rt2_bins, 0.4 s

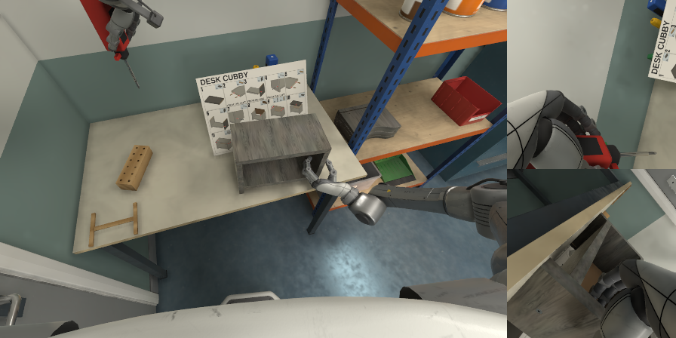R 593 -274 896, 98 10 17, -10 100 0, 46, tips 14 20 134, 25 82 135, 7 82 135, -12 82 131. L 679 242 1304, 11 57 -82, -98 18 -2, 35, tips 14 -24 134, 26 -76 136, 6 -76 135, -11 -75 132. Base. Head -5 56. Camera 128 -7 1574, 55 -5 -83, -9 -100 0

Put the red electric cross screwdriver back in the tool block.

0 64 125 123 128 128 128 141 128 128 128 128 128 128 128 128 128 128 128 128 128 128 128 128 128 128 205 128 128 128 128 128 128 128 128 128 128 128 128 128 128 128 128 128
